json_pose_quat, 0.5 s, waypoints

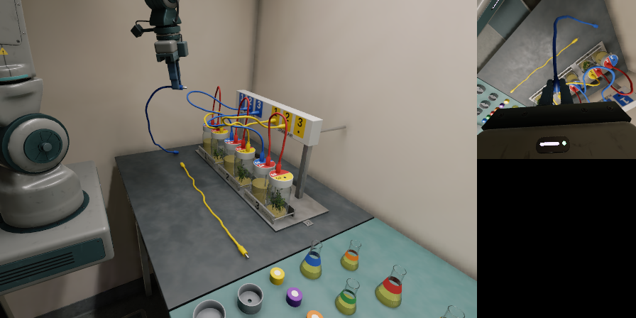R 415 155 351, 14 4 -99, 57 82 11, 12. Base. Camera 166 -609 495, 48 76 -43, 86 -51 6
{"arm": {"position": [0.415, 0.155, 0.351], "rotation": [0.062, 0.301, 0.951, 0.038], "gripper": 0.012}, "base": [0.000, 0.000, 0.000]}

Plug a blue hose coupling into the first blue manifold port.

{"arm": {"position": [0.494, 0.243, 0.395], "rotation": [0.062, 0.187, 0.980, 0.006], "gripper": 0.000}}
